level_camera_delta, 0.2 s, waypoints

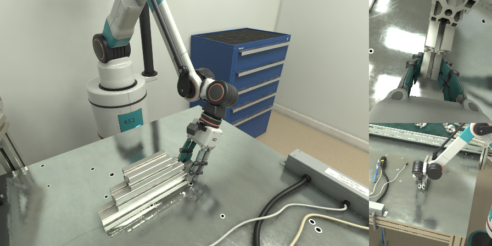R 11 470 467, -39 87 -29, -60 0 80, 45. Camera 505, 0 54 84, 100 0 0

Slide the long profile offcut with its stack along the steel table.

R503501533500497500485
